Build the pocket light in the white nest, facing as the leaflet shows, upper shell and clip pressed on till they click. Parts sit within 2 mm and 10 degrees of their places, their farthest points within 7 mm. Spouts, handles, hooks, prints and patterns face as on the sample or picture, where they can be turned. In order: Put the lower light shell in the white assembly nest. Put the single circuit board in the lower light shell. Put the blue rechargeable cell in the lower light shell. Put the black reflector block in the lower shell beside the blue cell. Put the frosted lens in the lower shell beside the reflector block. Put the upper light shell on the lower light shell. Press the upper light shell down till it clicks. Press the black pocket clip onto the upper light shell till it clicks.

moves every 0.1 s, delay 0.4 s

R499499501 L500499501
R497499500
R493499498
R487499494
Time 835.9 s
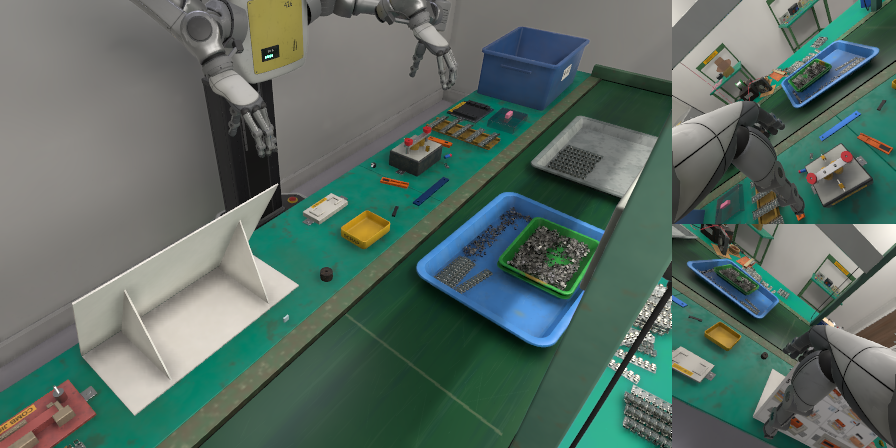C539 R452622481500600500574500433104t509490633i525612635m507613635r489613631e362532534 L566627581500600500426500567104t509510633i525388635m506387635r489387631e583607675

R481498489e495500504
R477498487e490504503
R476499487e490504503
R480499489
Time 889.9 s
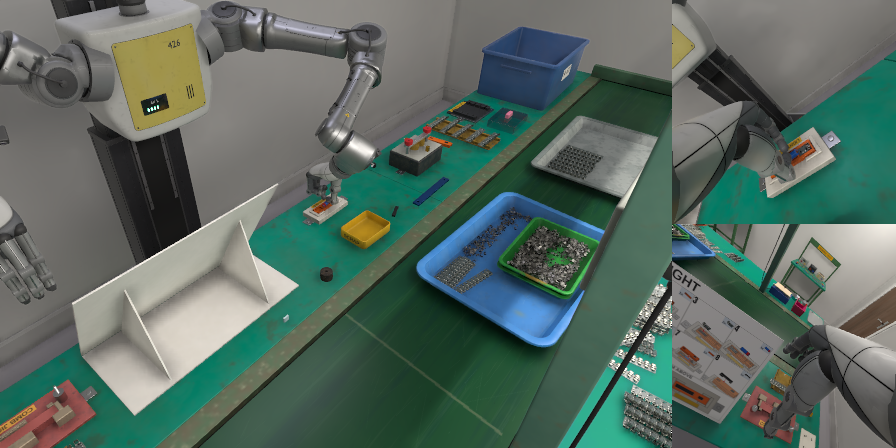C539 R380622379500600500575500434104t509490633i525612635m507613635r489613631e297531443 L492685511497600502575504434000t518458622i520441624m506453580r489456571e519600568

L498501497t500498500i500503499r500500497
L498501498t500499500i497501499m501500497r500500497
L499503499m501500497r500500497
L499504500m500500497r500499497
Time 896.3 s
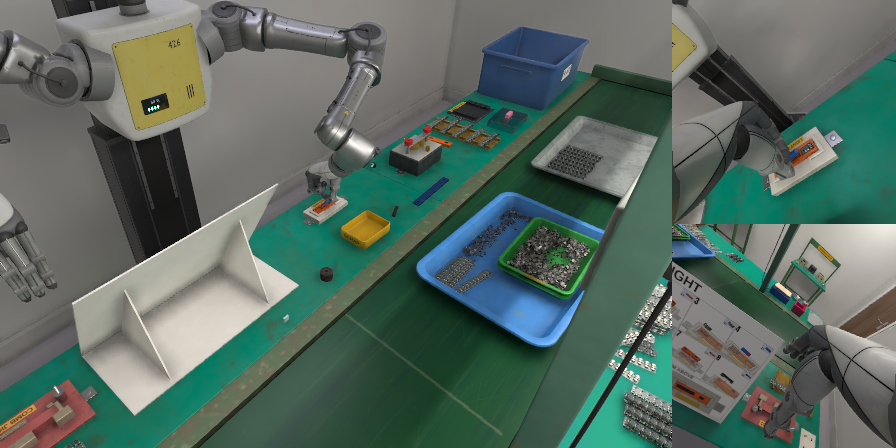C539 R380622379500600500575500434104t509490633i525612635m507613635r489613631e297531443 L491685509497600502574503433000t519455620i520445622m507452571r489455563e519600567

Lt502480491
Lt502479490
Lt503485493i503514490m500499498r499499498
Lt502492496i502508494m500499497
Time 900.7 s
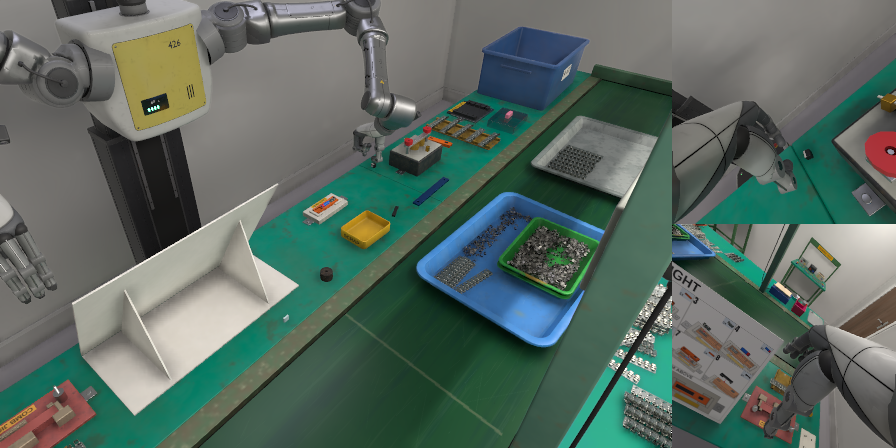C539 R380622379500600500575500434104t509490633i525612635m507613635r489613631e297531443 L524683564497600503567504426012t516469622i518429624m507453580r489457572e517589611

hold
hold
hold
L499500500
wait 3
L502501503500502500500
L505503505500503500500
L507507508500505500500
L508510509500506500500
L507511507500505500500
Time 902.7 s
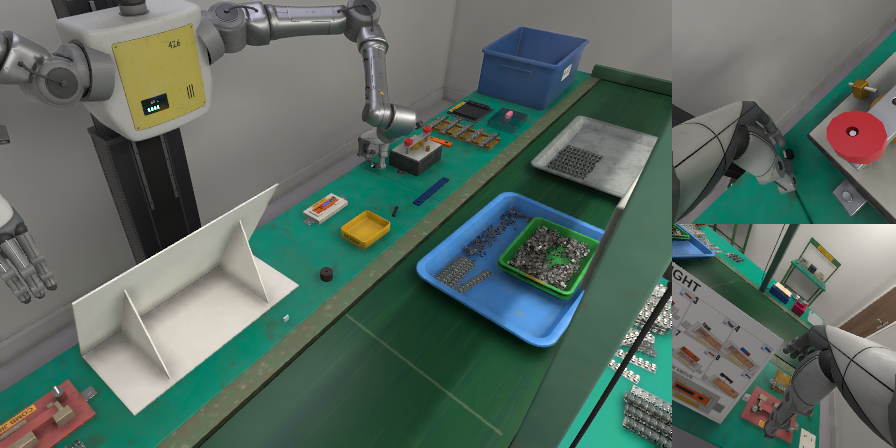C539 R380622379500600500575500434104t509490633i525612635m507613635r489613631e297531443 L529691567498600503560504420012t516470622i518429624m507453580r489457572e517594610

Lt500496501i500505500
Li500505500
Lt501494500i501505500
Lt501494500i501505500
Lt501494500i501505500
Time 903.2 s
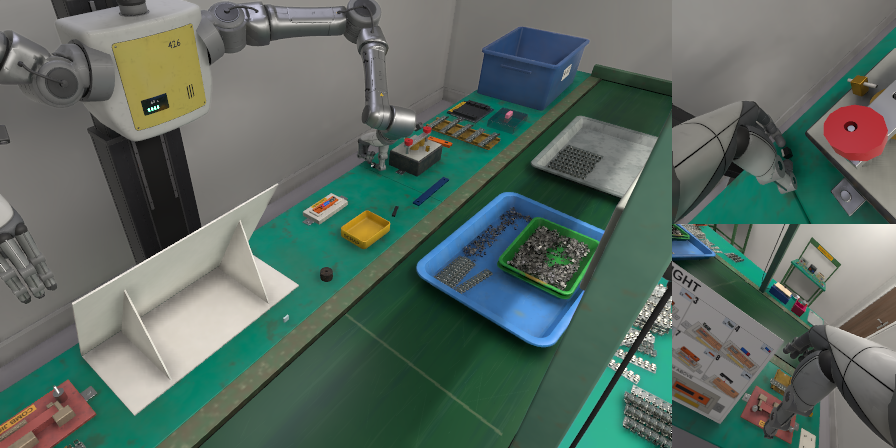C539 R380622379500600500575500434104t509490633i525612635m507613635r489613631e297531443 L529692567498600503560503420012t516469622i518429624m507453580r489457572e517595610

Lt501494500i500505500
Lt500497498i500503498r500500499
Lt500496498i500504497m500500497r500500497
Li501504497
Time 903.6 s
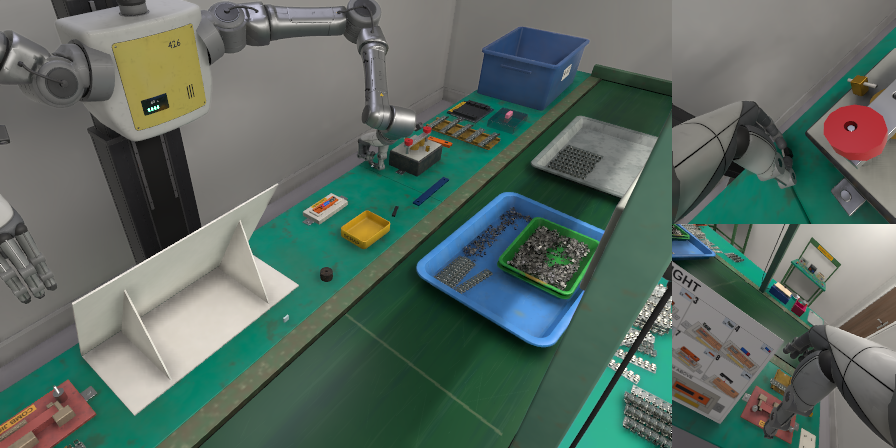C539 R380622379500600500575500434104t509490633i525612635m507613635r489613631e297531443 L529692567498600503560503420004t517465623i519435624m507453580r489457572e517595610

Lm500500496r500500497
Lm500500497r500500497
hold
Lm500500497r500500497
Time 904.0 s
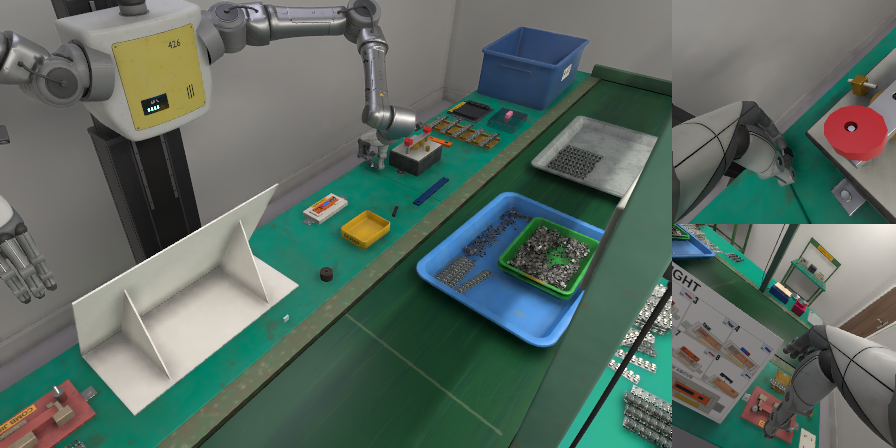C539 R380622379500600500575500434104t509490633i525612635m507613635r489613631e297531443 L529692567498600503560503420001t518462623i519437624m507453579r489456571e517595610

L499497501
L499494501m500500497r500499498
L500491501e501493498
L500490500
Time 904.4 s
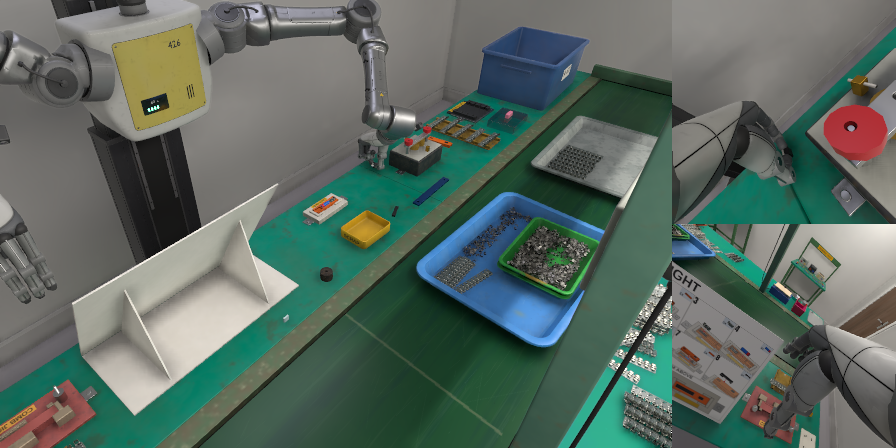C539 R380622379500600500575500434104t509490633i525612635m507613635r489613631e297531443 L529692567498600503560503420001t518462622i519437624m507453575r489456567e517595610

L500491500
L499493500
hold
hold
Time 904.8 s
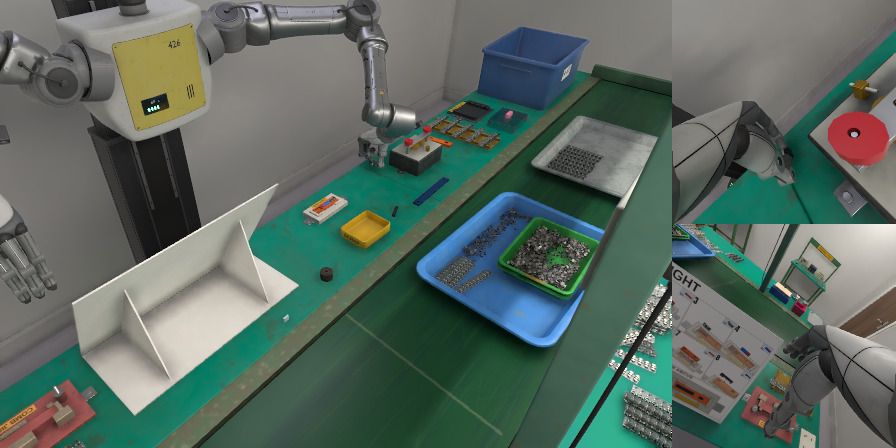C539 R380622379500600500575500434104t509490633i525612635m507613635r489613631e297531443 L528690567498600503560503420001t518462622i519437624m507453572r489456564e517593610

hold
L499497500
L498494499
L495490493
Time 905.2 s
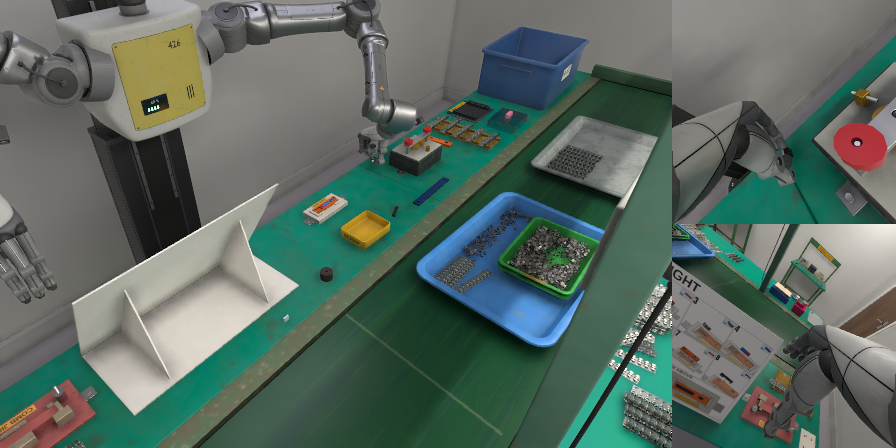C539 R380622379500600500575500434104t509490633i525612635m507613635r489613631e297531443 L528687567498600503560503420001t518462622i519437624m507453571r489455564e517591610

L490486486
L483481476
L478479468
L474480461500498501500
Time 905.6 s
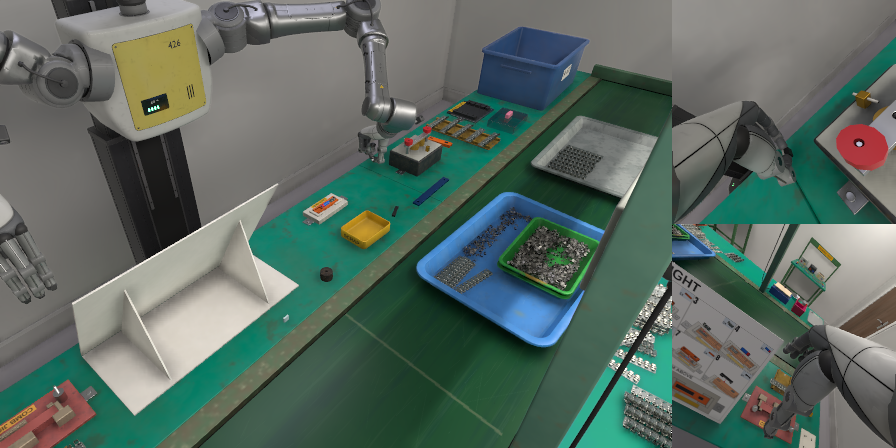C539 R380622379500600500575500434104t509490633i525612635m507613635r489613631e297531443 L528686566498600503560503420001t518462622i519437624m507453571r489455564e517591610

L472484458500496501500e506498471
L471489456500493501500e506499466
L471494456500490500500
L470498455500489500500
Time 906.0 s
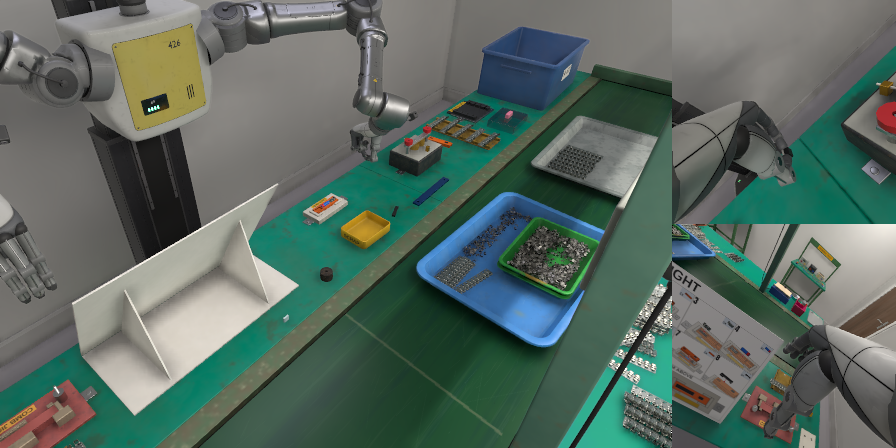C539 R380622379500600500575500434104t509490633i525612635m507613635r489613631e297531443 L521678555499600503560503420001t518462622i519437624m507453571r489455564e518589606

L470501455499489501500
L470503455499491501500
L470505455499493501500e499511459
L472508457499496500500e497512458
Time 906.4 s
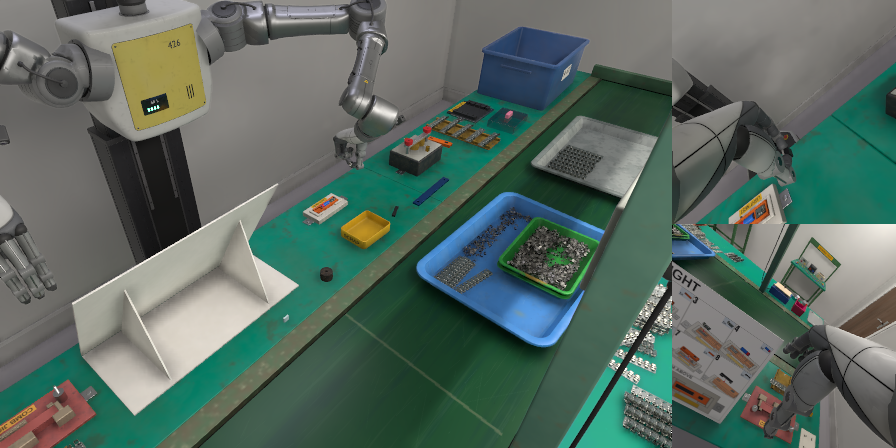C539 R380622379500600500575500434104t509490633i525612635m507613635r489613631e297531443 L508674536499600503569503427001t518462622i519437624m507453571r489455564e520589593

L475511462499498500500e496512462
L480514471
L486514480
L492513489
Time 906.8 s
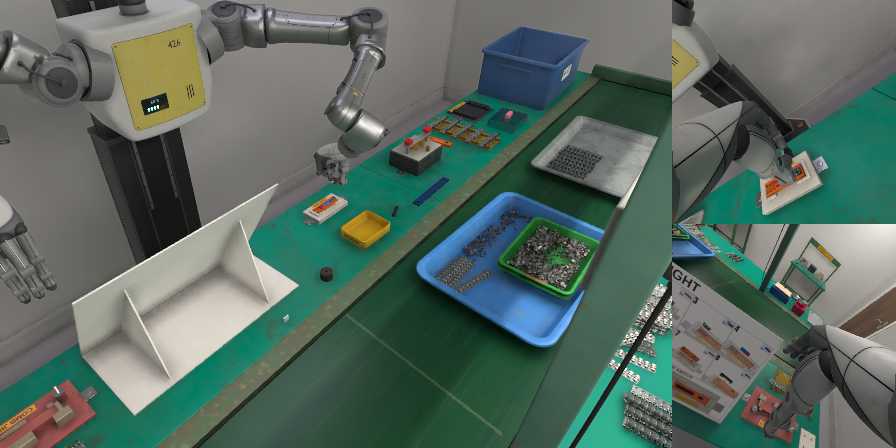C539 R380622379500600500575500434104t509490633i525612635m507613635r489613631e297530443 L497676520498600503576504435001t518462622i519437624m507453571r489455564e521593577

L496513497
L500510500
L500506501
hold
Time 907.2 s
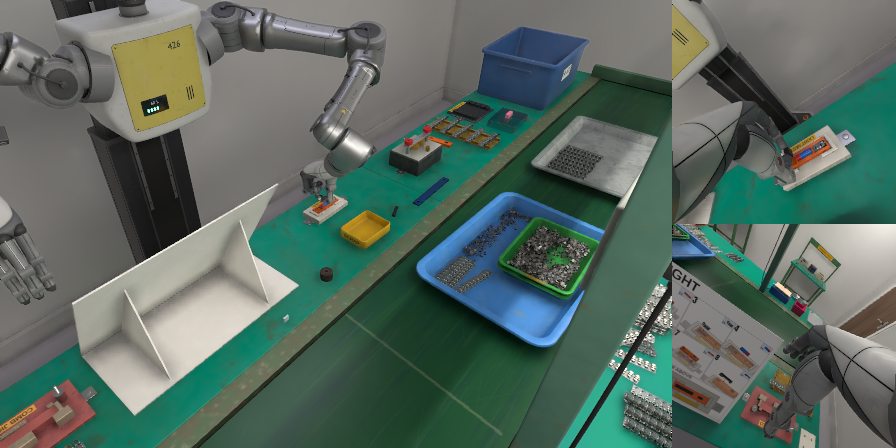C539 R380622378500600500575500434104t509490633i525612635m507613635r489613631e297531443 L488682505497600503577504436001t518462622i519437624m507453571r489455564e519598564

hold
hold
hold
hold
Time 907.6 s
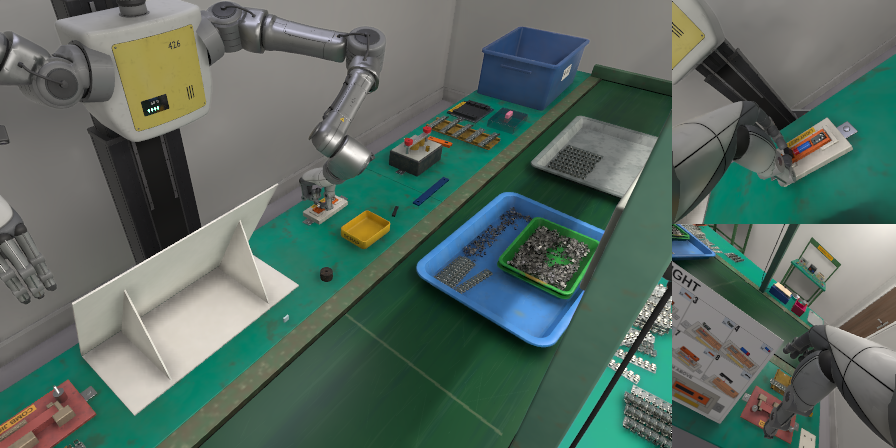C539 R380622379500600500575500434104t509490633i525612635m507613635r489613631e297531443 L487686505497600503577504436001t518462622i519437624m507453571r489455564e518602562

hold
hold
hold
hold
L500500502
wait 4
L499500501500499500500t499496499r500499499
Lt499496499
L500501501t499496498
L500501501499498500500
L500501501500497500500
L500500502500498500500
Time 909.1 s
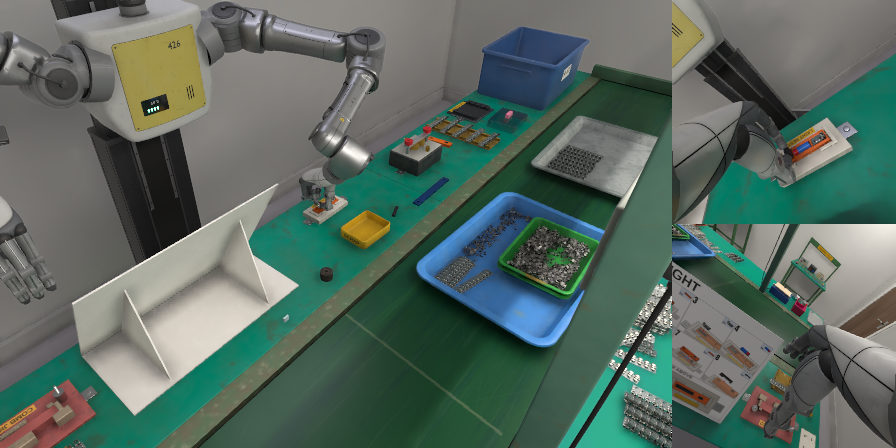C539 R380622379500600500575500434104t509490633i525612635m507613635r489613631e297531443 L487686505497600503577504437001t518462623i519437624m507453571r489455564e518602562

L500500502t499496499
L500500501499502500500
L500500501500503500500
L499500501500504500500t499496499
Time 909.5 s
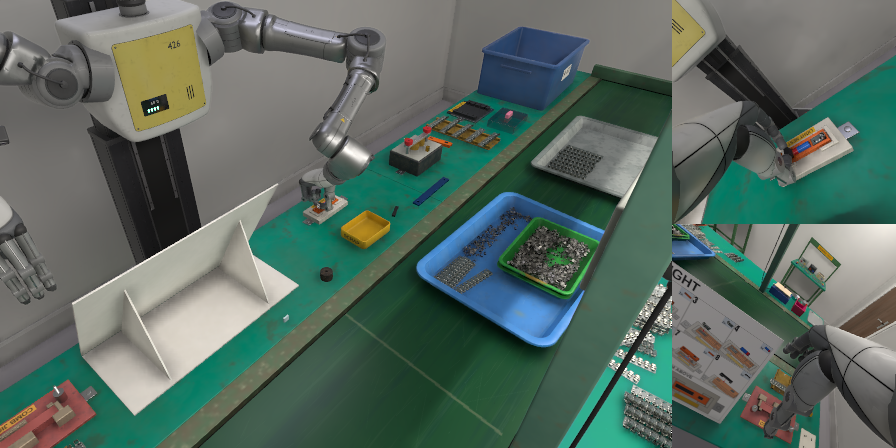C539 R380622379500600500575500434104t509490633i525612635m507613635r489613631e297531443 L487686505497600502579503438001t518462622i519437624m507453571r489454563e518602563

L499500500500504500500t499496499
L500500501500503500500t499496499
Lt499496499
L501501502500498500500t499496499
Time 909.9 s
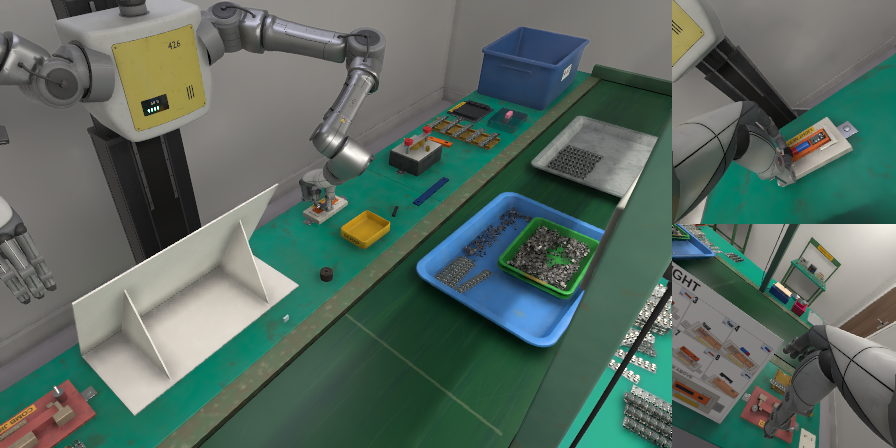C539 R380622379500600500575500434104t509490633i525612635m507613635r489613631e297531443 L487687505497600502578504437001t518462622i519437624m507453571r489454563e518602563

L500501502500496500500t499496499
Lt499496499i500503499
L500501501t499497499i500502499
L500501501t500499500i500501500
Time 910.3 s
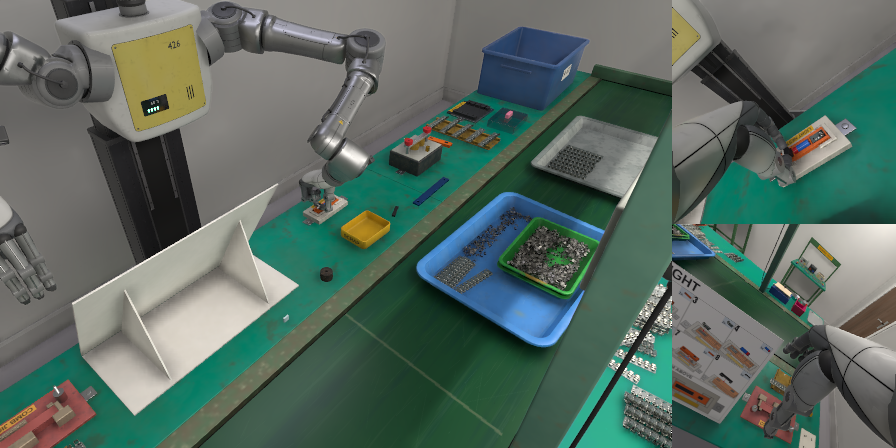C539 R380622379500600500575500434104t509490633i525612635m507613635r489613631e297531443 L487687505497600503575504434001t518462622i519437624m507453571r489454563e518603562

Lt500501500i501500500
Li500499500
Lt500501500
Lt500501500i500499500
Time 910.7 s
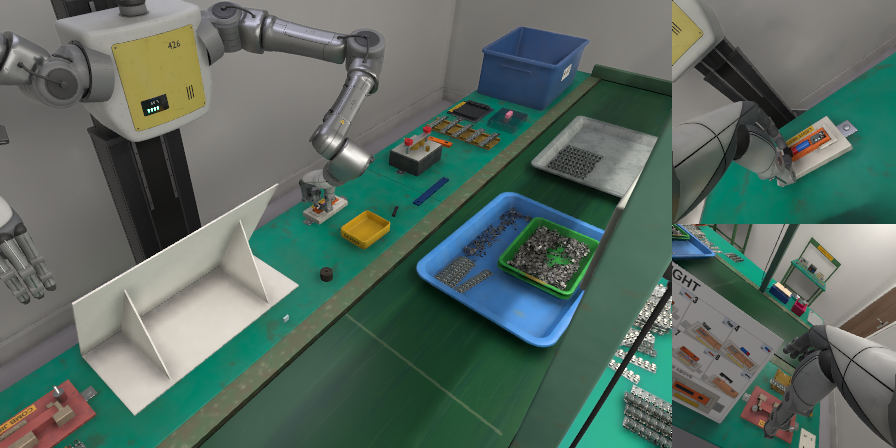C539 R380622379500600500575500434104t509490633i525612635m507613635r489613631e297531443 L487687505497600503578504437001t518462622i519437623m507453571r489454563e518603562

Lt500503500i500497500
Lt500504500
Lt500503500m500500501r500500501
Lt500501500m500500505r500501504
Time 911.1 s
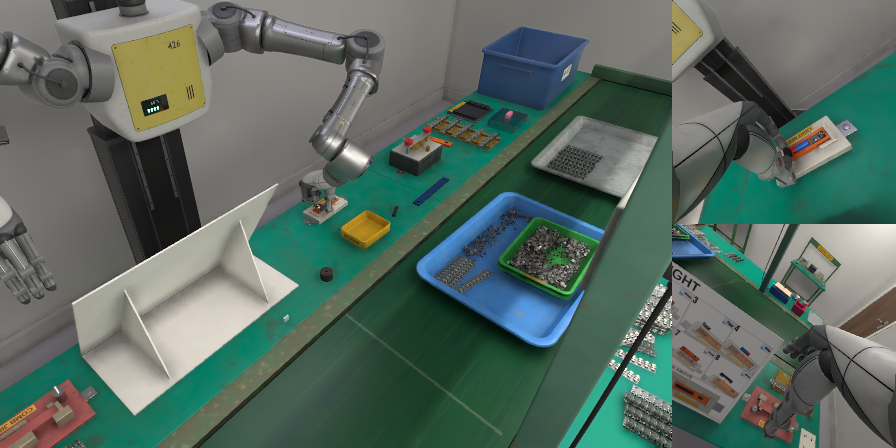C539 R380622379500600500575500434104t509490633i525612635m507613635r489613631e297531443 L487688505497600503578504437003t517463622i519435624m507453571r489454563e518603562

Li499499500m500500506r500501505
Lm500500506r500501505
Lm499500504r500501504
hold
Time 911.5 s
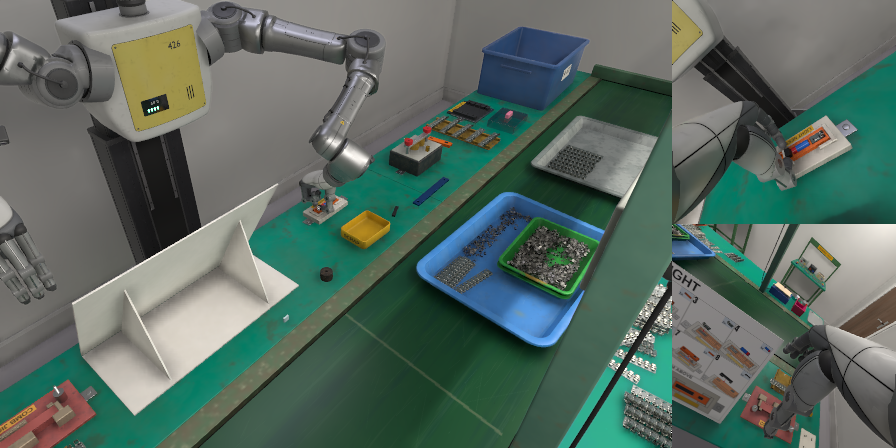C539 R380622379500600500575500434104t509490633i525612635m507613635r489613631e297531443 L487688505497600503578504437008t517467622i519433624m507453572r489454563e518603562

hold
L500497501m500500501r500500501
L500494501
L500490501e501491500
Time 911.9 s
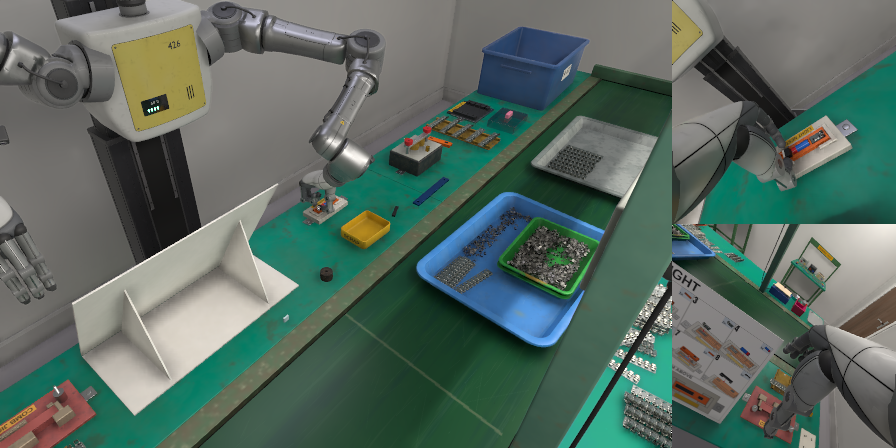C539 R380622379500600500575500434104t509490633i525612635m507613635r489613631e297531443 L487688505497600503578504437008t517467622i518432624m507453578r489456569e518603562

L499486500500499500500t500502500i500499500
L498484494500496500500t500503500i500497500
L499483486500493500500
L498485477501489500500
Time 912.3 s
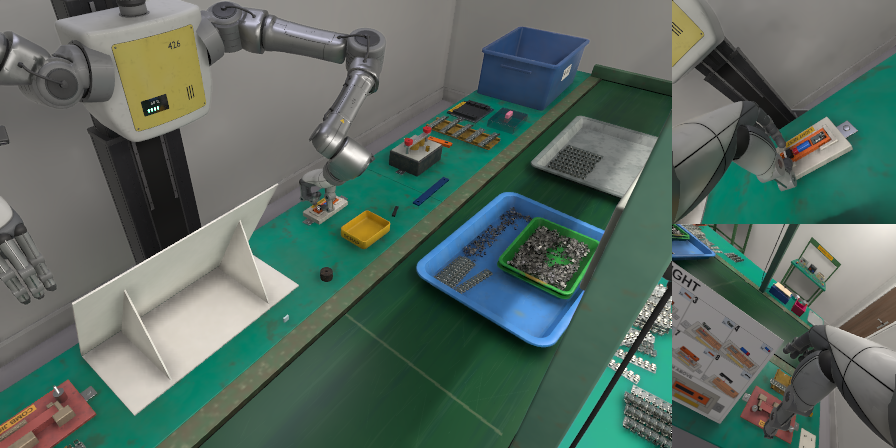C539 R380622379500600500575500434104t509490633i525612635m507613635r489613631e297531443 L487686505497600503578504437008t517467622i518431624m507453580r489456571e518603562

L497487470502485500500
L496489465502483500500
L496490462502481501500e492499475
L496491462501481501500
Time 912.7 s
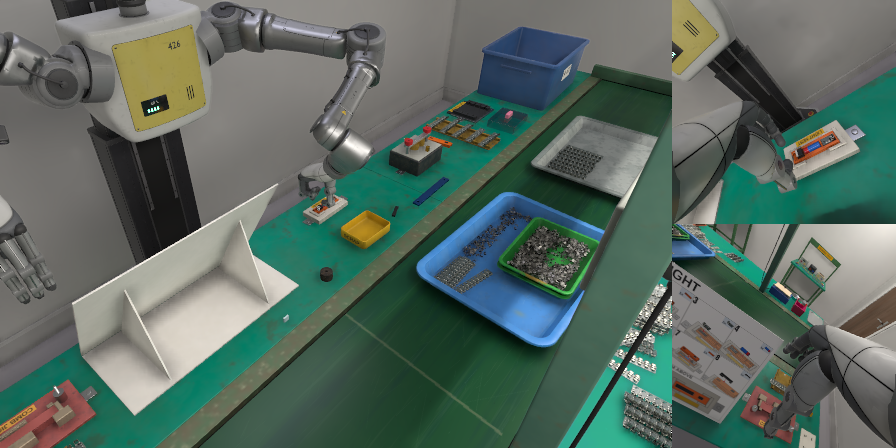C539 R380622379500600500575500434104t509490633i525612635m507613635r489613631e297531443 L487680501497600503582504443012t516469622i518429624m507453580r489456571e518599561

L496492462501481500500
L496494462501481500500
L497495462501480501500
L497497462501480501500e490503478
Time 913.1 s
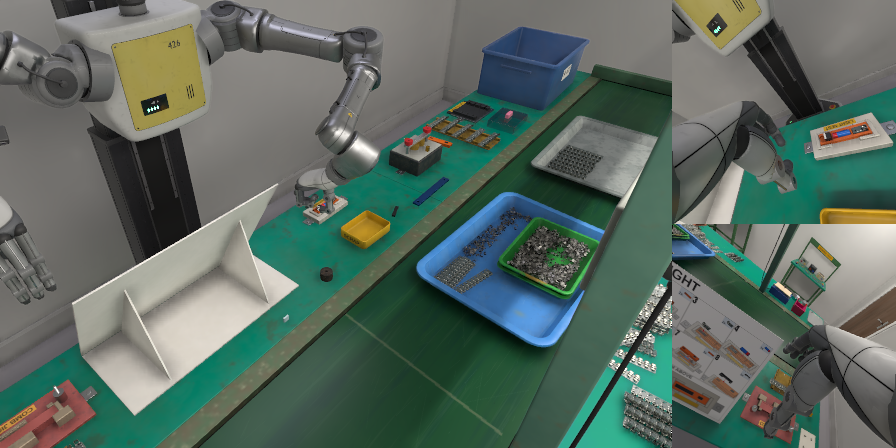C539 R380622379500600500575500434104t509490633i525612635m507613635r489613631e297531443 L485676487496600506593506463012t516469622i518428624m507453580r489456571e516598552

L496499462501481501500e489502478
L496499462501481501500e488504478
L496499462500481501500e488504480
L497499462500481501500e486504478
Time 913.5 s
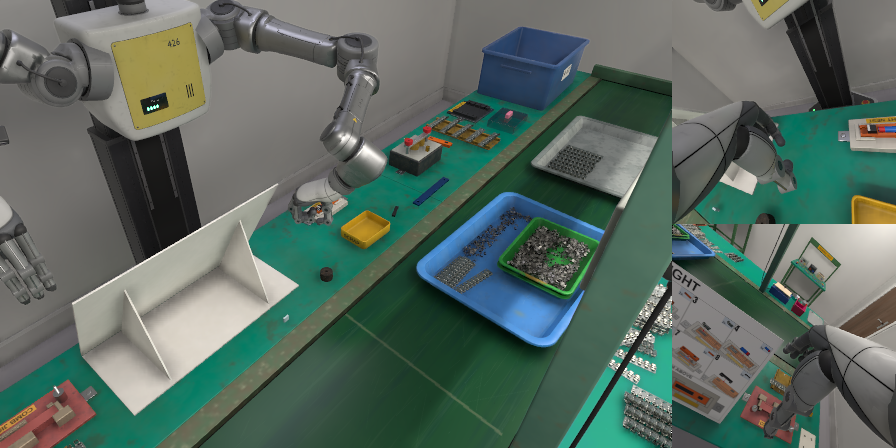C539 R380622379500600500575500434104t509490633i525612635m507613635r489613631e297530443 L483673469493599507600508494012t516469622i518428624m507453580r489456571e512599543

L497500463500481501500e486505479
L497502463500480501500e486505480
L496504463500480501500e485507479
L496505463500481502500e482508478
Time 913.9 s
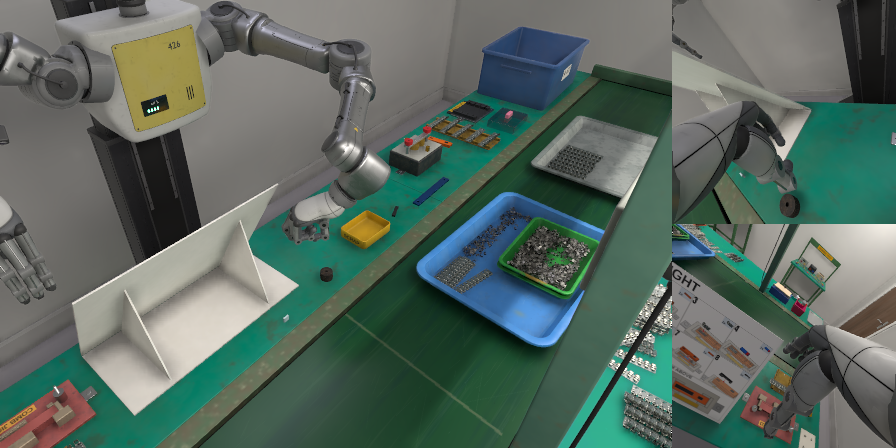C539 R380622379500600500575500434104t509490633i525612635m507613635r489613631e297531443 L481673452489599507597509521013t516469622i518428624m507453580r489456571e507600534

L497507463500481502500
L497509462500480501500
L497510463499480501500
L496510465499482501500
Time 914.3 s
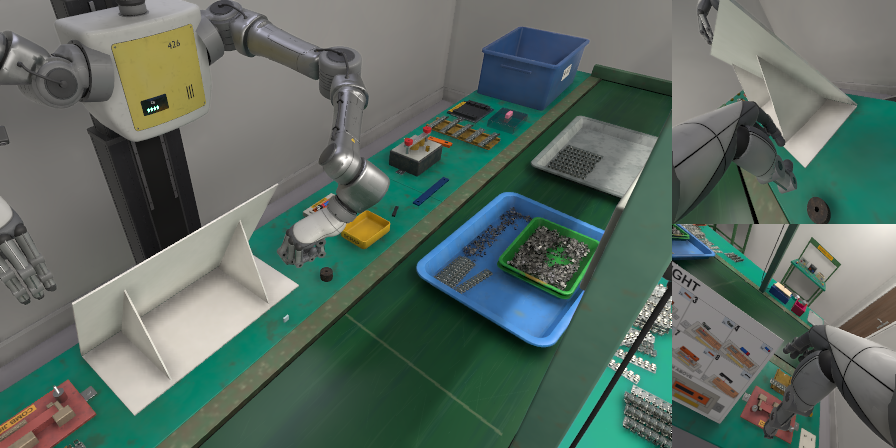C539 R380622379500600500575500434104t509490633i525612635m507613635r489613631e297530443 L480674435485599506587511548013t516469622i518428624m507453580r489456571e501602525

L497511469499484501500
L497511477499487500500
L498510485499491500500
L500508493499495500500
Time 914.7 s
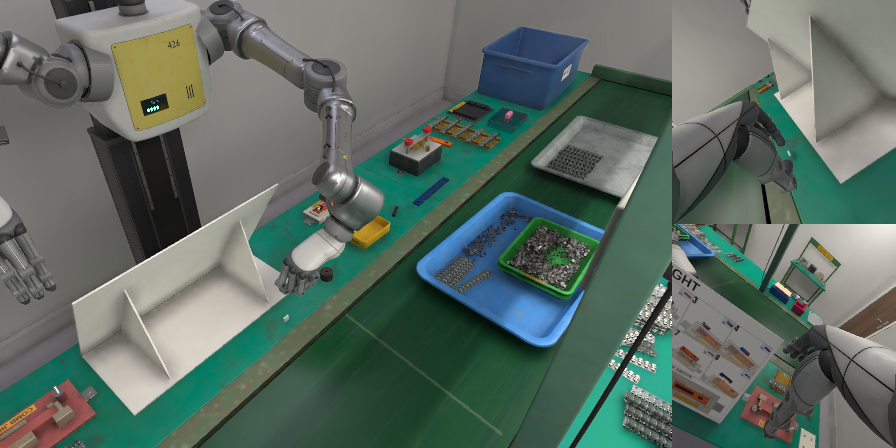C539 R380622378500600500575500434104t509490633i525612635m507613635r489613631e298530443 L478678419480598502570513570013t516469622i518428624m507453580r489456571e492605516

L500506498
L499502501499499499500
hold
L500498503
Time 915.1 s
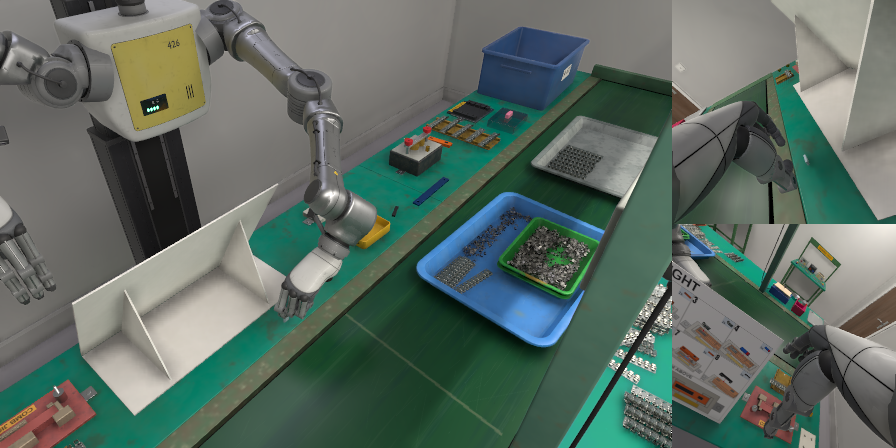C539 R380622379500600500575500434104t509490633i525612635m507613635r489613631e298530443 L477682409479598499557514581013t516469622i518428624m507453580r489456571e483609509

hold
hold
hold
hold
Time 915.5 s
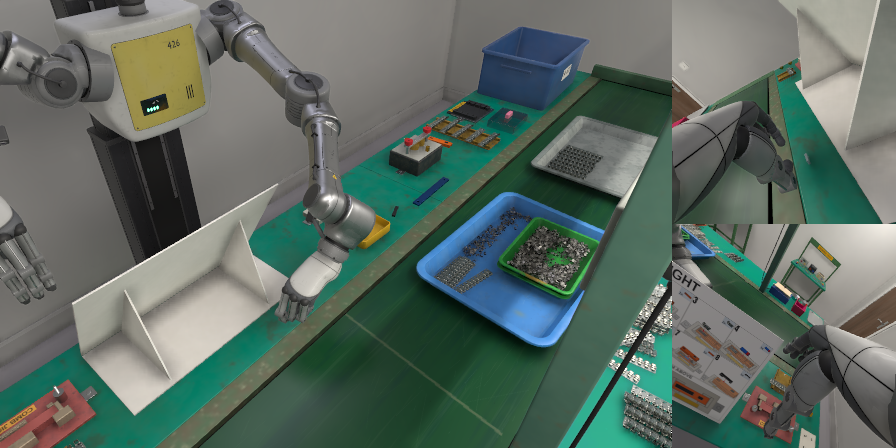C539 R380622379500600500575500434104t509490633i525612635m507613635r489613631e298530443 L477684408479598498556514582013t516469622i518428624m507453580r489456571e482611508

hold
L498497504
hold
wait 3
L497500504500501500500
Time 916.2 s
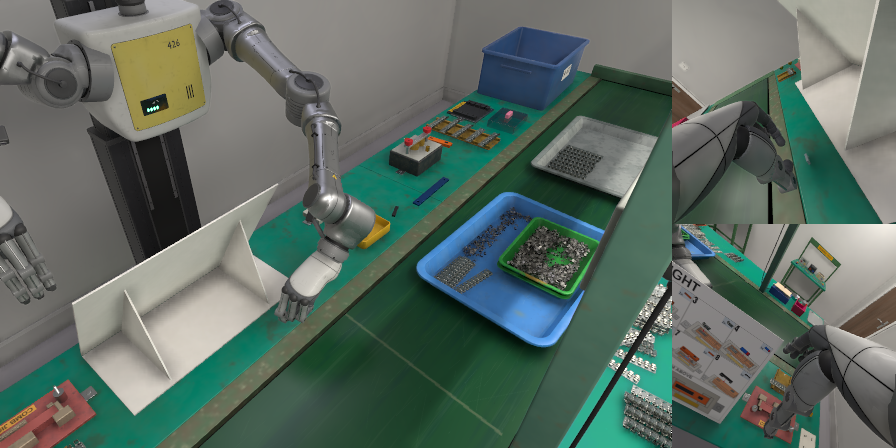C539 R380622379500600500575500434104t509490633i525612635m507613635r489613631e297530443 L477684408479598498556514582013t516469622i518428624m507453580r489456571e482610509

L495502506500502500500e497500497
L493504508500503500500
L491506508500504500500
L491509508500504500500
L493510506500503500500
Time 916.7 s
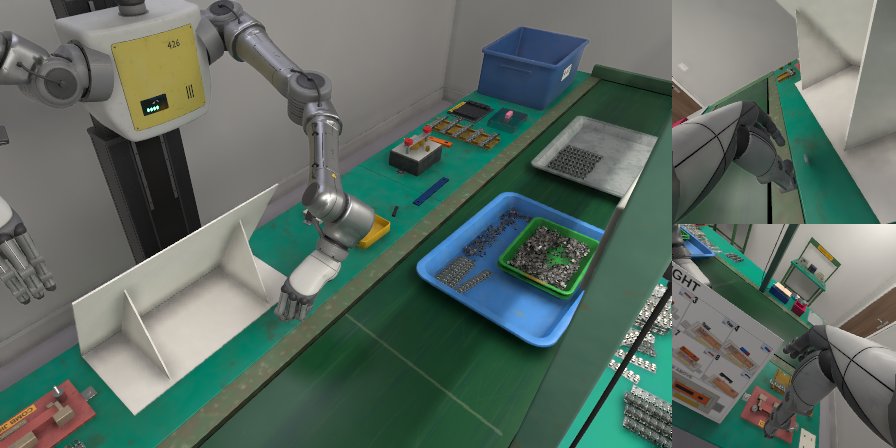C539 R380622379500600500575500434104t509490633i525612635m507613635r489613631e297530443 L476683409479598498557514581013t516469622i518428624m507453580r489456571e483610509

L496509505
L498509504
L499506502
L499503502
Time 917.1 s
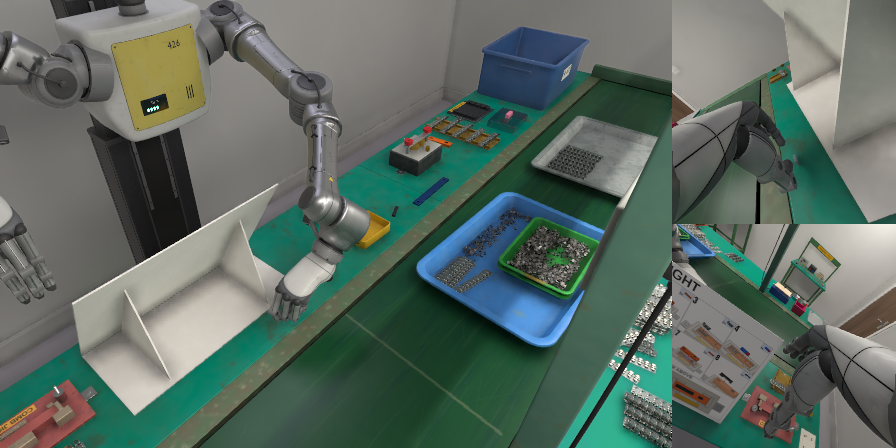C539 R380622379500600500575500434104t509490633i525612635m507613635r489613631e297530443 L473687411479598499561514578013t516469622i518428624m507453580r489456571e484611510

hold
hold
hold
hold
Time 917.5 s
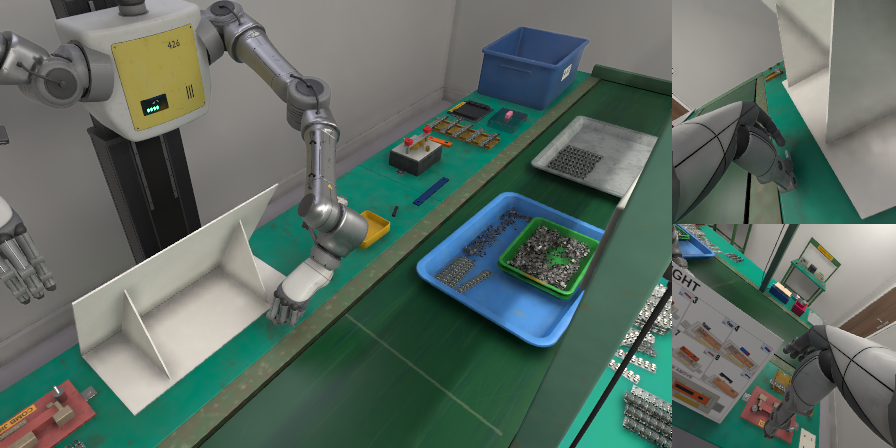C539 R380622379500600500575500434104t509490633i525612635m507613635r489613631e297530443 L472691412479598500562514578013t516469622i518428624m507453580r489456571e482614509

hold
L500501502
L500502501t500498500i500502500
L499502502500501500500t501495500i500505500
Li500505500
Lt501495500i501505500
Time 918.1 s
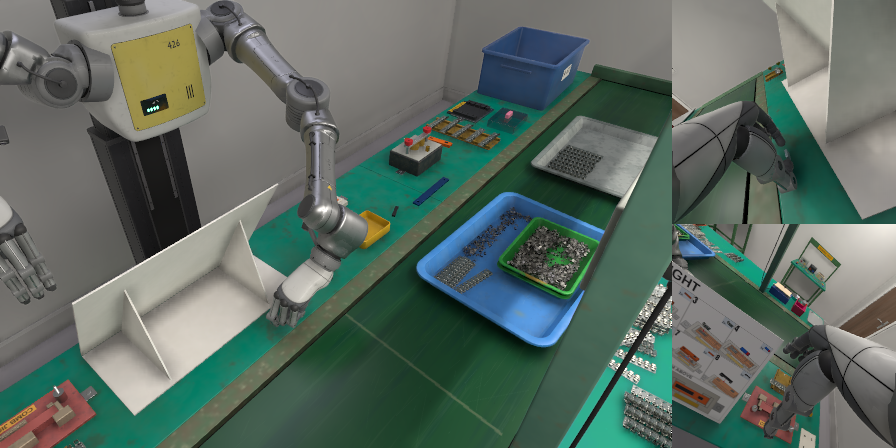C539 R380622379500600500575500434104t509490633i525612635m507613635r489613631e297530443 L472691412479598500562514578013t516469622i518428624m507453580r489456571e482614509

Lt501495500i501505500
L499498502t501495500i501505500
Lt501495500i500506500
Lt500498499i500503498
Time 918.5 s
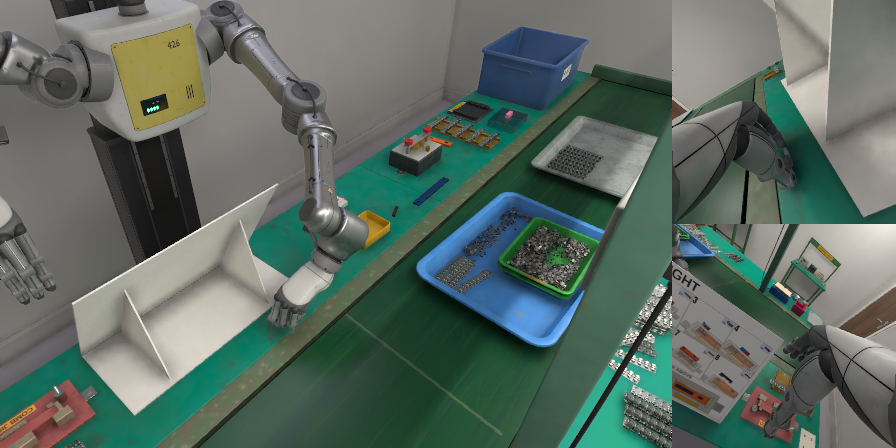C539 R380622379500600500575500434104t509490633i525612635m507613635r489613631e297530443 L472692412479598500562513577006t517465622i518432624m507453580r489456571e480616508

Lt500497498i500504497m500500497r500500497
Lt500496498
Lt501494498i501505498m500500496r500500497
Lm500500497r500500497
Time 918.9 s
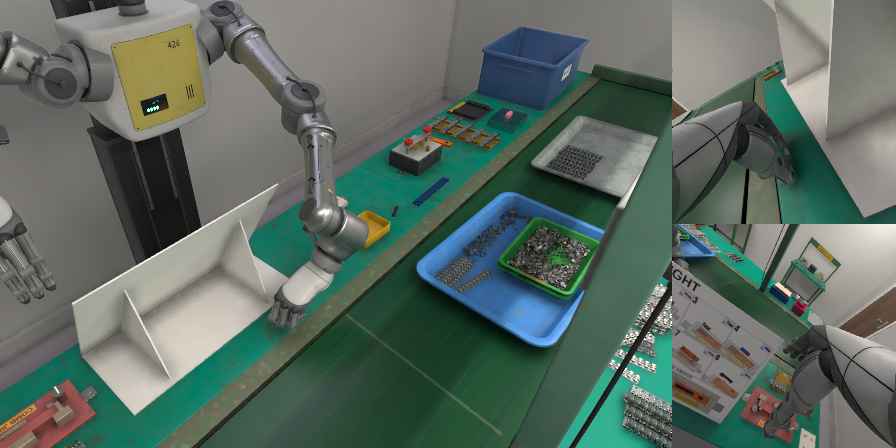C539 R380622379500600500575500434104t509490633i525612635m507613635r489613631e297530443 L472692412479598500562513577001t518462623i519436625m507453580r489456571e479616508

hold
Lt500495499m500500497r500500497
L499496503
L499493503t500495499m500499497r500499498
